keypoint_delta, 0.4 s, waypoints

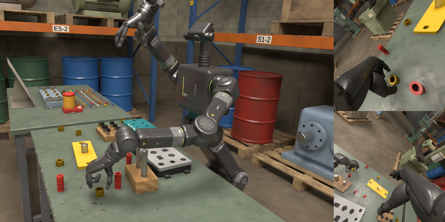R -145 52 1212, 0 100 0, -87 0 -49, 96, tips 15 -12 123, 21 106 124, 4 106 125, -13 107 122, -28 104 102. L -222 549 899, 1 100 1, 100 -1 -6, 31, tips 15 -15 125, 15 -78 125, 6 -44 74, -10 -40 66, -21 -39 60. Base. Camera 589, 1 27 96, 100 -5 0

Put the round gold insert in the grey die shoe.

L499503500495501500504500499t500497500i500502500m500501500r501500500l500500500 B500500500
